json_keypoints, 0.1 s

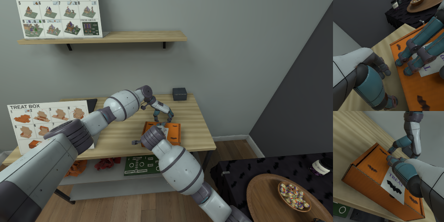R 609 24 49, 7 -16 -99, 99 -10 8, 35, tips 72 128 92, 38 178 119, 6 190 125. L 796 15 49, 0 0 -100, -3 100 0, 60, tips 21 -18 153, 30 -98 155, 6 -98 154. Base. Camera 128 -1 706, 76 -1 -65, -1 -100 0
{"right": {"points": [600.7, 43.4, 167.6, 581.6, 27.2, 47.0, 636.3, 21.8, 51.7], "thumb": [72.1, 128.1, 91.8], "index": [37.7, 177.5, 119.0], "middle": [6.2, 189.8, 125.3]}, "left": {"points": [795.9, 14.6, 168.7, 795.0, 54.9, 48.8, 797.4, -24.9, 48.6], "thumb": [20.8, -17.6, 153.4], "index": [29.8, -97.6, 154.9], "middle": [5.5, -98.2, 154.5]}, "base": [0.0, 0.0, 0.000]}

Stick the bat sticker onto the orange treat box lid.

{"right": {"points": [606.7, 42.3, 162.2, 583.5, 26.4, 42.7, 634.9, 21.4, 44.6], "thumb": [72.8, 128.5, 91.9], "index": [37.7, 174.6, 121.5], "middle": [8.2, 185.8, 130.3]}, "left": {"points": [797.5, 14.3, 167.2, 796.4, 54.9, 47.4, 798.8, -25.6, 47.1], "thumb": [20.9, -17.4, 153.4], "index": [29.8, -97.8, 154.9], "middle": [5.5, -98.0, 154.4]}}
